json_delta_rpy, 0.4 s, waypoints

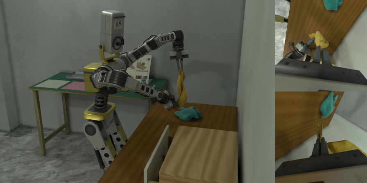R 496 -75 1002, 46 74 -49, -42 67 62, 3. L 507 -28 1210, 12 -1 -99, 97 20 12, 7. Base. Camera 771 -1833 1679, -27 91 -32, 96 28 -2

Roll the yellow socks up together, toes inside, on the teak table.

{"right": {"position": {"x": -0.2, "y": 0.1, "z": -0.5}, "rotation": {"roll": 14.7, "pitch": 33.3, "yaw": -16.7}, "grip": 0.00}, "left": {"position": {"x": 17.4, "y": -11.4, "z": -8.7}, "rotation": {"roll": -3.5, "pitch": 1.5, "yaw": -7.2}, "grip": 0.04}, "base": {"forward": -0.2, "left": 0.0, "turn_left": 0.0}}
